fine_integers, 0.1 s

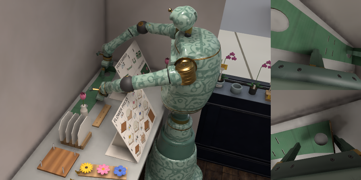R 566 -313 36, 8 2 -100, -22 -97 -4, 110. L 575 -45 18, 42 -51 -75, -13 -85 50, 0. Base. Camera 186 1600 1303, 6 -81 -59, -99 -11 4
56585,-31314,3609,-30911,3478,-1192,11000,57465,-4491,1755,25222,-197,6034,0,0,0,0

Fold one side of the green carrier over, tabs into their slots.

56936,-30071,5916,-30766,3483,-1147,11000,57359,-4622,1014,25265,-219,5956,25,-1,3,-3
